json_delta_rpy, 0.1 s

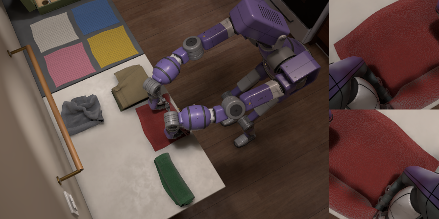R 598 -89 833, -69 3 -72, 72 0 -70, 1, tips 18 34 126, 23 51 126, 4 49 124, -12 45 120. L 599 69 833, -69 -4 -72, -72 0 69, 5, tips 15 -31 126, 22 -51 126, 4 -52 124, -12 -45 120. Base. Camera 961 620 2415, -20 -39 -90, -89 46 0

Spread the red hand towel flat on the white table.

{"right": {"position": {"x": 0.1, "y": -0.4, "z": 0.5}}, "left": {"grip": 0.00}}
